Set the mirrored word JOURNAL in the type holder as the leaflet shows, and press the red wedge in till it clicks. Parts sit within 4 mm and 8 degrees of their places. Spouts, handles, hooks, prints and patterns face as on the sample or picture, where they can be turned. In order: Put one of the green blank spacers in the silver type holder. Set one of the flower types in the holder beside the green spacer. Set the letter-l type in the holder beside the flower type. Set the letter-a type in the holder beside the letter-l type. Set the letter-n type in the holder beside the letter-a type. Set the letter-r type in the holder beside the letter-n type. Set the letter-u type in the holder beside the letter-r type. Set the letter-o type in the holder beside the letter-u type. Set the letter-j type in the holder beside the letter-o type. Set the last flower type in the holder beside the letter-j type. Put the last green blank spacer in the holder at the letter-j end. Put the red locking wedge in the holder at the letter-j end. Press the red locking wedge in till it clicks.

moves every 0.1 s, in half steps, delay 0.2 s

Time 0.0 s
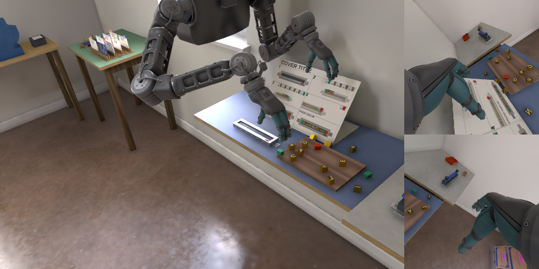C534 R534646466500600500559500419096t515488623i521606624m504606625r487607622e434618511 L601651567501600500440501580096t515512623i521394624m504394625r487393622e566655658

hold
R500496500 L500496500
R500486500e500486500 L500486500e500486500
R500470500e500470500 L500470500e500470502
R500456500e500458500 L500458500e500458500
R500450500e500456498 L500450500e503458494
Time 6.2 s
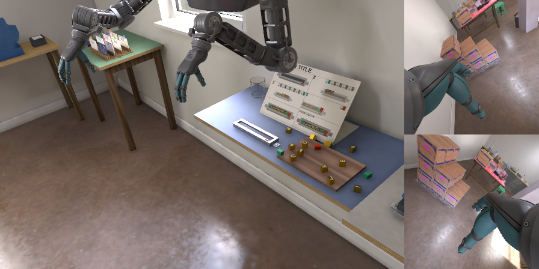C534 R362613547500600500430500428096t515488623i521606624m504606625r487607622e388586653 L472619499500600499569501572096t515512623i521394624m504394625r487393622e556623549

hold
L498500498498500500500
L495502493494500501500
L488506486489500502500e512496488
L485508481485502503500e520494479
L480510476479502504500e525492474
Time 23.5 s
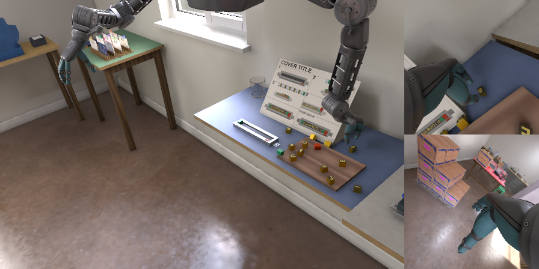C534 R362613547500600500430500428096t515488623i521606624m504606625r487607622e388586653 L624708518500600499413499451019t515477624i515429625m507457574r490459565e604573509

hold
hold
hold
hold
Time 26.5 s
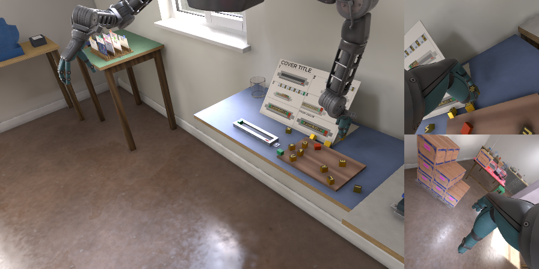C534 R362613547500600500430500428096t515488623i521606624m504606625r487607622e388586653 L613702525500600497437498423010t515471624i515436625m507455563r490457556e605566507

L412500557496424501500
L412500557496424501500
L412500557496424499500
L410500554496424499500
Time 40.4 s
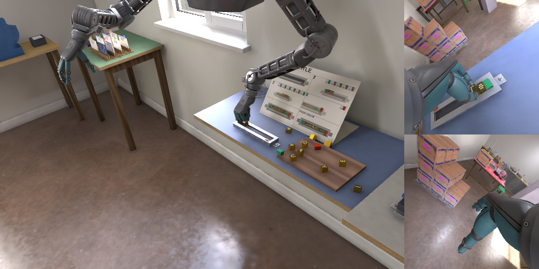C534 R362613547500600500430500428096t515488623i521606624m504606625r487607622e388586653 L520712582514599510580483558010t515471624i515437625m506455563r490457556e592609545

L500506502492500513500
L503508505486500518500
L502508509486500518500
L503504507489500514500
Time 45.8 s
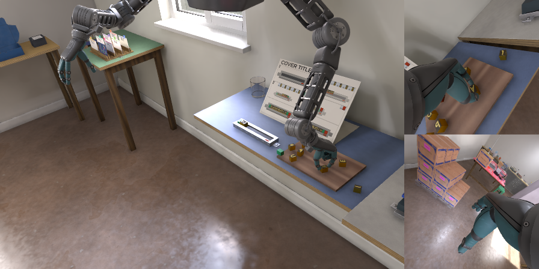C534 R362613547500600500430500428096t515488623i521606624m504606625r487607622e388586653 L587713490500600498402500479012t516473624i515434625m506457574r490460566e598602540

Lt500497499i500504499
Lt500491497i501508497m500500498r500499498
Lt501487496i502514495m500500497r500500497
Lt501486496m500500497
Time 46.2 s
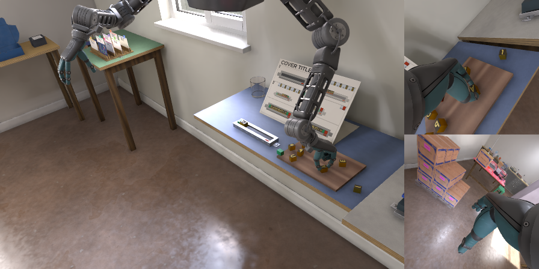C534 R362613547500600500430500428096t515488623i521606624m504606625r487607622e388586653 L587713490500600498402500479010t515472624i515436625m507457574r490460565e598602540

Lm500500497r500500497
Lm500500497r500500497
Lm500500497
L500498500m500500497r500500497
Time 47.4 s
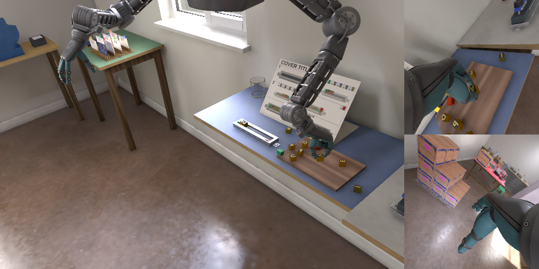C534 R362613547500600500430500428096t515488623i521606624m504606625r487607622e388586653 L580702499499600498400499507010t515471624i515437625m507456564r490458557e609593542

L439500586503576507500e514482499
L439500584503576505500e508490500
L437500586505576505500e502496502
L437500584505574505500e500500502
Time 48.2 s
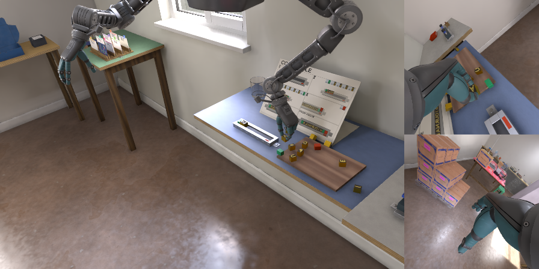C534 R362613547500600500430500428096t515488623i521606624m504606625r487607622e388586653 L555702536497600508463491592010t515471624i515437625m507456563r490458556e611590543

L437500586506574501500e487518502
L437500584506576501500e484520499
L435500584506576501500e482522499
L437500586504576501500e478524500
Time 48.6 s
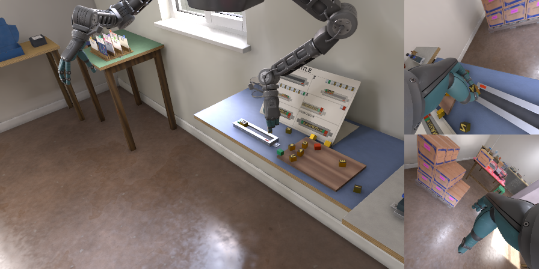C534 R362613547500600500430500428096t515488623i521606624m504606625r487607622e388586653 L542703554503599512517488598010t515471624i515437625m507456563r490458556e608594544

L439498586504574499500e476526499
L442502581505570497500e471530501
L451514564504558499500
L464526548502542498500
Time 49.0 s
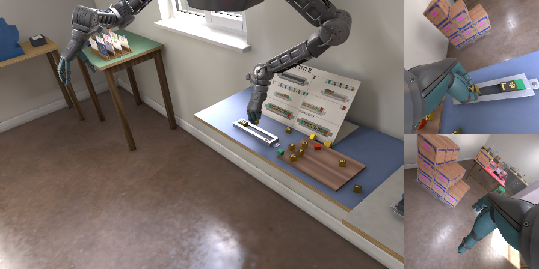C534 R362613547500600500430500428096t515488623i521606624m504606625r487607622e388586653 L529703572512599511565484574010t515471624i515437625m507456563r490458556e603600544

L483530525502524498500
L492528511
L500516500
L500506500
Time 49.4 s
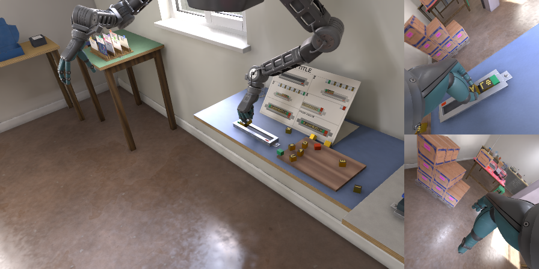C534 R362613547500600500430500428096t515488623i521606624m504606625r487607622e388586653 L524709579515598509579483559010t515471624i515437625m507456563r490458556e598605546

hold
hold
hold
L496506499500500502500
L494512499
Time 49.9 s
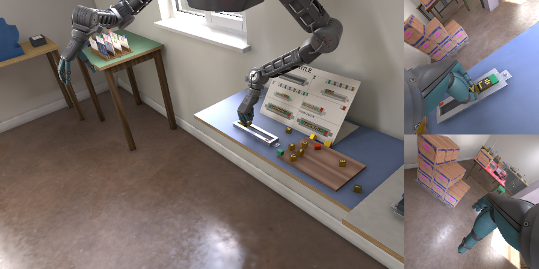C534 R362613547500600500430500428096t515488623i521606624m504606625r487607622e388586653 L524710579515598510579483559010t515471624i515437625m507456563r490458556e598605546

L494510499
L494506499
L494506497498500502500
L494504497495500505500
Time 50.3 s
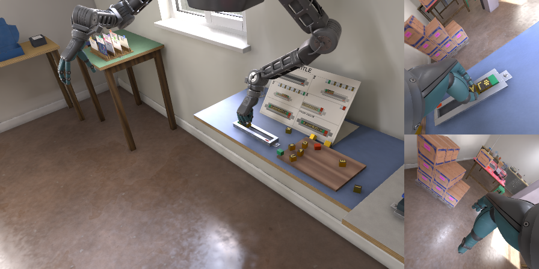C534 R362613547500600500430500428096t515488623i521606624m504606625r487607622e388586653 L523712579514599509579483559010t515471624i515437625m507456563r490458556e597606547

L502506502492500513500
L505508505486500518500
L505508507486500518500
L502504509489500514500
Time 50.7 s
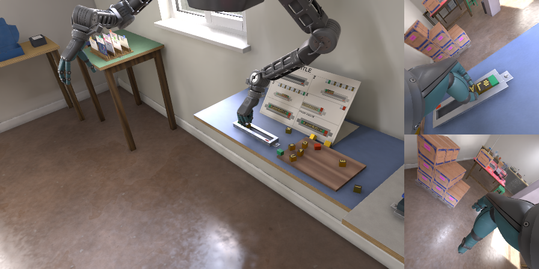C534 R362613547500600500430500428096t515488623i521606624m504606625r487607622e388586653 L523713579506600503580493560010t515472624i515437625m507456563r490458556e597606550

hold
hold
hold
hold
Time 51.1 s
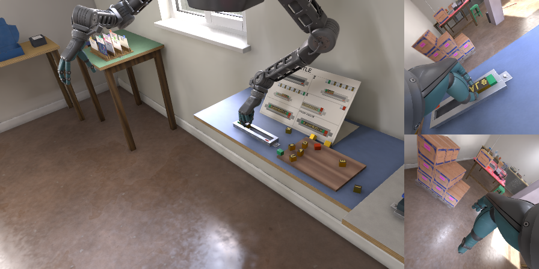C534 R362613547500600500430500428096t515488623i521606624m504606625r487607622e388586653 L523714580500600498580501560010t515471624i515437625m507456563r490458556e597606552

hold
Lt501493498i501506498
Lt499500500i500501500
Lt500502500i500498500
Lt500504500i500496500
hold
Li500497500m500500501
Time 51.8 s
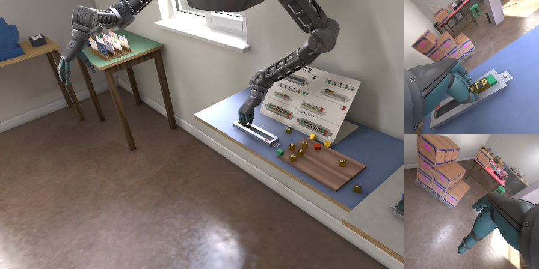C534 R362613547500600500430500428096t515488623i521606624m504606625r487607622e388586653 L523714580500600498580501560014t515474624i515435625m507456563r490458556e597606552

Lt500502500i500497500m500501505r500501505
Lm500502507
L500494500m500501507r500500506
L500480500m499500506r500501505
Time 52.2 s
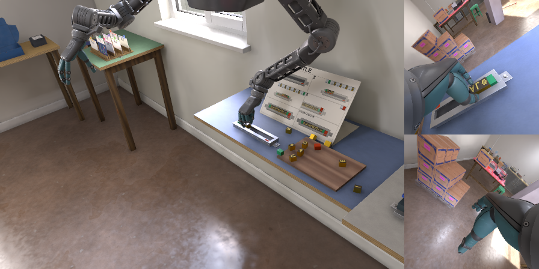C534 R362613547500600500430500428096t515488623i521606624m504606625r487607622e388586653 L523714580500600498580501560018t515476624i515431625m507457568r490459560e597606552

L511466496500508500500i500499500r500501505
L530458491500522500500
L558464482500540500500m500499501
L584482473502562500500e531438402
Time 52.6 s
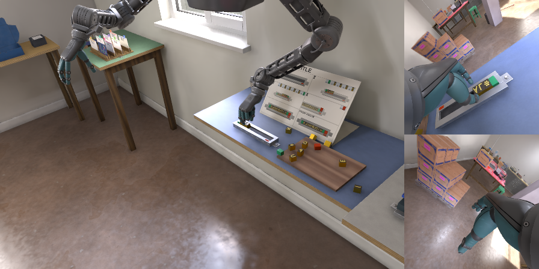C534 R362613547500600500430500428096t515488623i521606624m504606625r487607622e388586653 L526708579500600498584501554019t515477624i515429625m506457573r490460565e601602547

L602498466502576500500m500500501e522432394
L607502463500580500500m500500501
L608502467500580500500
L606502465502580500500
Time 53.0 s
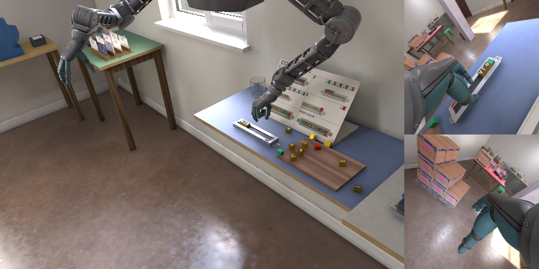C534 R362613547500600500430500428096t515488623i521606624m504606625r487607622e388586653 L545705572500600498600500506019t515477624i515429625m506457574r490460566e606589527

L598508466500574498500
L582518473500562498500
L556526484500542500500
L528530491500522500500
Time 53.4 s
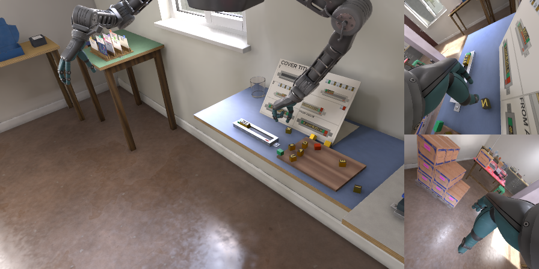C534 R362613547500600500430500428096t515488623i521606624m504606625r487607622e388586653 L566707566500600499589499454019t515477624i515429625m506457574r490460566e605580515

L508524500
L498514502
L498504500
hold
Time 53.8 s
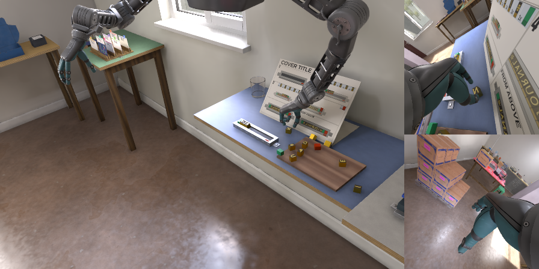C534 R362613547500600500430500428096t515488623i521606624m504606625r487607622e388586653 L569712564500600499584499446019t515477624i515429625m506457574r490460566e602583515

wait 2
L500508500
L500518498t500496500i500503500
L498524498
L500522500i500503500
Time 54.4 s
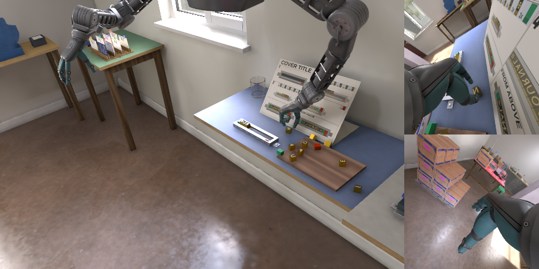C534 R362613547500600500430500428096t515488623i521606624m504606625r487607622e388586653 L570713564500600499584499446019t515477624i515429625m506457574r490460566e601584515

L500512500t500497500i500503500
L500504500i500503500
Lt500497500i500503500
Lt500497500i500504500
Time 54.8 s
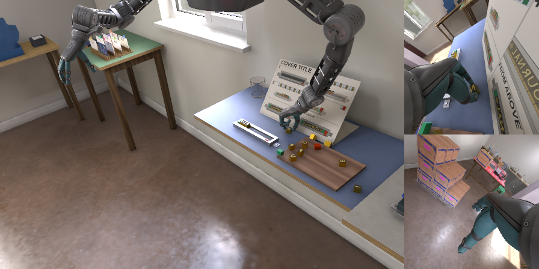C534 R362613547500600500430500428096t515488623i521606624m504606625r487607622e388586653 L569716564500600499584499446013t515472624i515432625m506457574r490460566e600587516

Li500501500
Lt500497499i500503499
Lt501492498i501508498m500500497r500500497
Lt501488496i502513496
Lm500500497r500500497
Lt501487497i501513497m500500497r500500497
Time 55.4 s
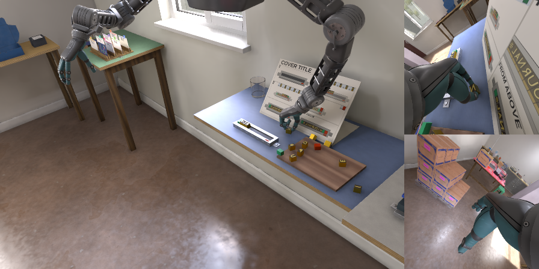C534 R362613547500600500430500428096t515488623i521606624m504606625r487607622e388586653 L569717564500600498584499446009t515470624i516435625m506456572r490460564e600587516

L500498500m500500497
L500488500m500500497r500500497
L500474500i502512496m500500497r500500497
L498450500
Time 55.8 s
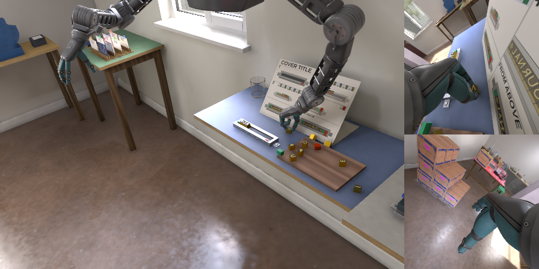C534 R362613547500600500430500428096t515488623i521606624m504606625r487607622e388586653 L569716564500600498584499446009t515470624i515435625m506456569r490460561e600586515

L492434500500494500500m500500497r500499497
L468444506498476498500
L444464514499458494500t501487496m500500497e533484533
L425482520499444494500m500499498r500499499e532508557
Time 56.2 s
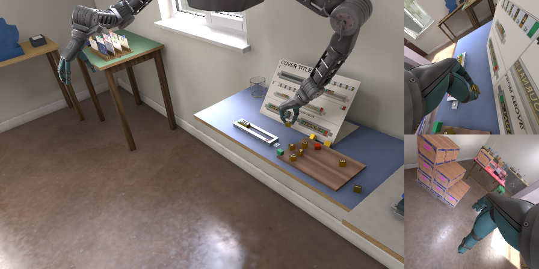C534 R362613547500600500430500428096t515488623i521606624m504606625r487607622e388586653 L567704564501600498588498453009t515470624i515435625m506456565r490459557e605577514

L419494519498434491500e522528565
L411500520498428489500
L406502521498426487500
L408502521500426488500
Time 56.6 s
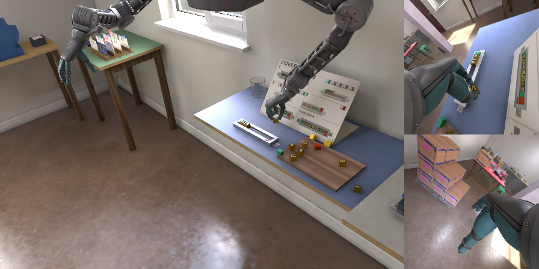C534 R362613547500600500430500428096t515488623i521606624m504606625r487607622e388586653 L550702569507600500600493497009t515470624i515435625m506455563r490458556e610582526

L410500524502428488500
L421508518504436491500
L436522514503450494500
L462530509501468496500
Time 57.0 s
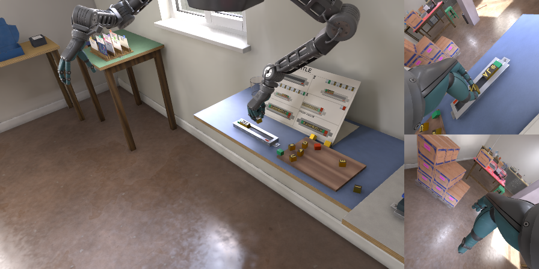C534 R362613547500600500430500428096t515488623i521606624m504606625r487607622e388586653 L532703574514599507587484546009t515469624i515435625m506455563r490458556e606595542

L481530505500486498500e479526523
L496520499500496500500e487514504
L500510498
hold
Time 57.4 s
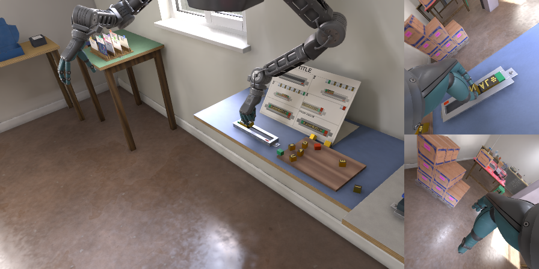C534 R362613547500600500430500428096t515488623i521606624m504606625r487607622e388586653 L526709575515598510579482559009t515469624i515435625m506455563r490458556e603601549

hold
hold
L500500500
L500506502
L497512504498500502500
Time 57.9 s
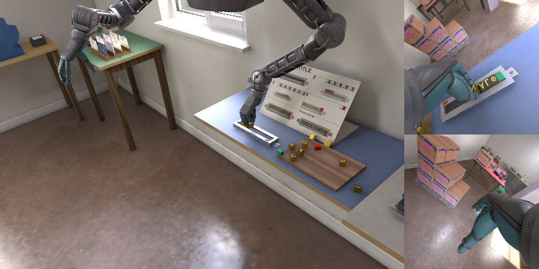C534 R362613547500600500430500428096t515488623i521606624m504606625r487607622e388586653 L527709575514598510579483559009t515469624i515435625m506455563r490458556e602602548

L495512503
L496508501
L497504495
L497504495497500504500
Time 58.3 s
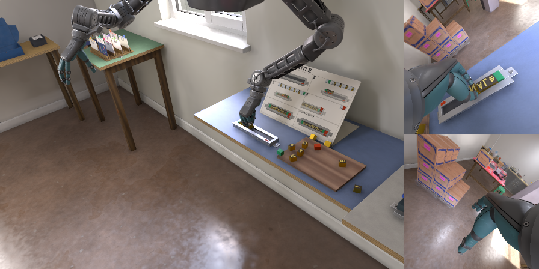C534 R362613547500600500430500428096t515488623i521606624m504606625r487607622e388586653 L526712576514599509579484559009t515469624i515435625m506455563r490458556e601603550

L500506500492500513500
L503508507486500518500
L504506509486500518500
L502504509489500514500
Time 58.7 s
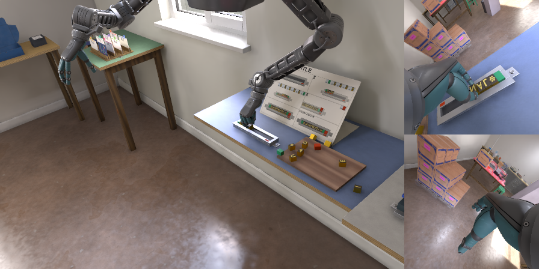C534 R362613547500600500430500428096t515488623i521606624m504606625r487607622e388586653 L526713575508600505580490559010t515470624i515436625m506455563r490458556e601603551

hold
hold
L500500500
hold
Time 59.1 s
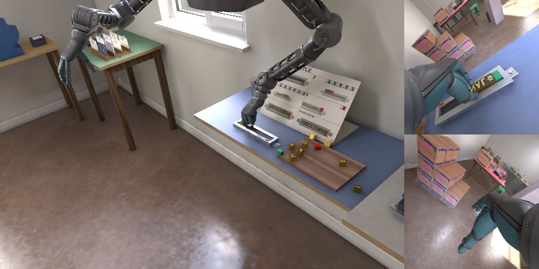C534 R362613547500600500430500428096t515488623i521606624m504606625r487607622e388586653 L526714576500600499580501559009t515470624i515436625m506455563r490458556e601603554

hold
Lt500493498i501506498
Lt500499500i500501500
Lt500502500i500498500
Lt500504500i500496500
Lt500504500
hold
Lt500503500m500501505r500501504
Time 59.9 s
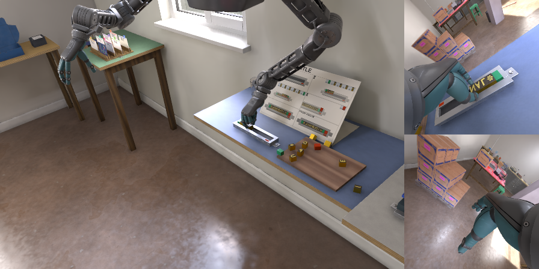C534 R362613547500600500430500428096t515488623i521606624m504606625r487607622e388586653 L526714576500600499580500559014t515473624i515432625m506455563r490458556e601603554

Li500499500m500500506r500501505
L500494500t500502500m500500506r500501505
L500484500m500500506r500501506
L509470496500496500500m500501504r500501505
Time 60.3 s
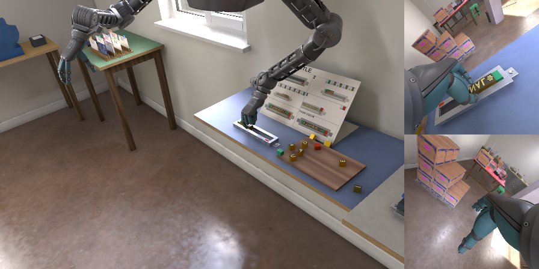C534 R362613547500600500430500428096t515488623i521606624m504606625r487607622e388586653 L526713577500600499581501559018t515476624i515430625m506456569r490459561e601603554

L523458488498486500500m500501503
L548464474496470497500t501502500i500498500m500500502
L575482457496450497500r500500501
L596498445497436495500t500502500
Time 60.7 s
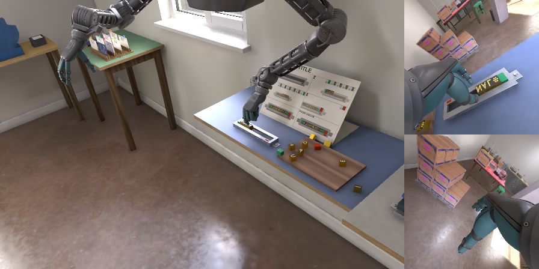C534 R362613547500600500430500428096t515488623i521606624m504606625r487607622e388586653 L531706574501600498573501568019t515477624i515429625m507457573r490460565e606598554

L605502440497430495500e525470509
L605502438497428493500e522472504
L607502439497428493500e520472504
L607502439498428491500
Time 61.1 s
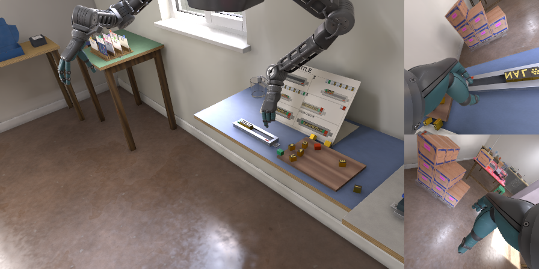C534 R362613547500600500430500428096t515488623i521606624m504606625r487607622e388586653 L549705563504600498539501592021t515479624i515428625m507456574r490460566e611593555

L607504439500428492500
L608504437501428492500
L608502437501428492500
L607500439501430492500e514474482
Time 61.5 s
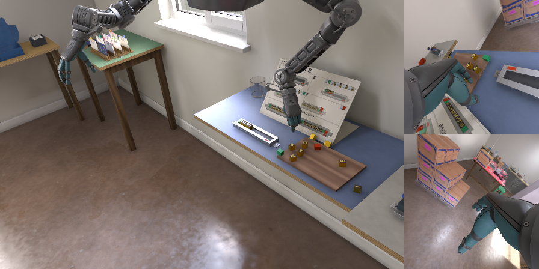C534 R362613547500600500430500428096t515488623i521606624m504606625r487607622e388586653 L575706548509600502481500598022t515479624i515428625m507456574r490460566e616585555

L605502440501430492500e513476476
L594504444503438493500
L578506454503448494500
L553512469503464496500
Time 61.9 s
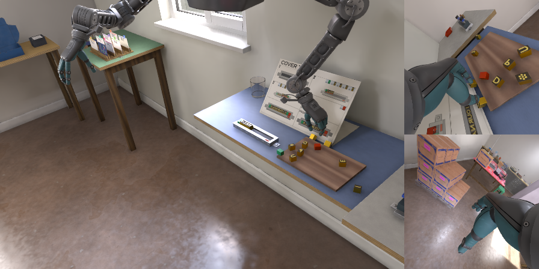C534 R362613547500600500430500428096t515488623i521606624m504606625r487607622e388586653 L596706536511599509436500577022t515479624i515428625m507456574r490460566e619580551

L525520484502482498500
L507520495500494500500
hold
hold
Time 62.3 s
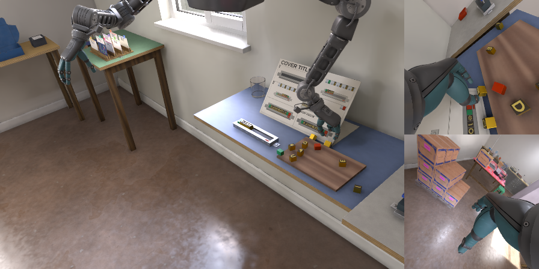C534 R362613547500600500430500428096t515488623i521606624m504606625r487607622e388586653 L604709531510599512424500564022t515479624i515428625m507456574r490460566e618580551

L500500500
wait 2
L500502498504502503500
L502504498507504505500
L505506497510506510500
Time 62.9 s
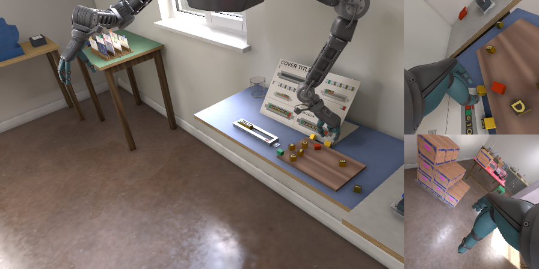C534 R362613547500600500430500428096t515488623i521606624m504606625r487607622e388586653 L604710532510599512424500565022t515479624i515428625m507456574r490460566e618581551

L505510497514506513500
L503516496
L500522498503502505500t500495500i500503500
L500524502
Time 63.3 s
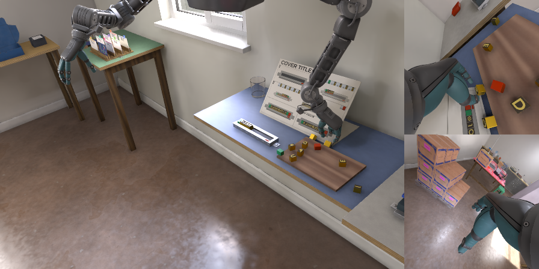C534 R362613547500600500430500428096t515488623i521606624m504606625r487607622e388586653 L604711531504598518426491567022t515479624i515428625m507456574r490460566e619579548

L500518500i500503500
L500510500t500496500i500503500e494510497
Lt500497500i500503500
Lt500497500i500503500
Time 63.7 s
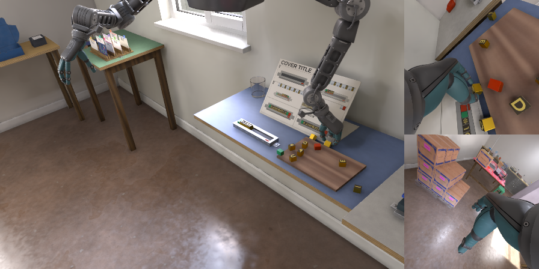C534 R362613547500600500430500428096t515488623i521606624m504606625r487607622e388586653 L604715531503598520427488568016t515474624i515430625m507456574r490460566e617582549

Lt500497500i500503500
Lt500496500i500503500
L500500500t500501500i500504500
Lt500498499i500502499
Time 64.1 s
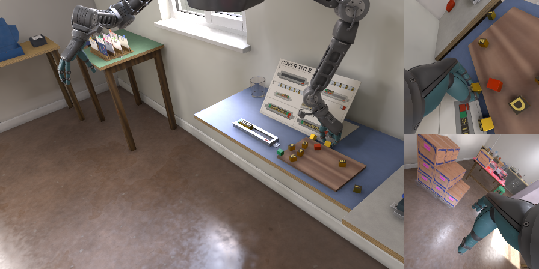C534 R362613547500600500430500428096t515488623i521606624m504606625r487607622e388586653 L604716531503598520427488568011t515471624i516434625m507456574r490460566e617582548

Lt501492498i501507498m500500498r500500498
Lt501485496i501511497m500500497r500500497
hold
L500498500i502512497m500500497r500500497
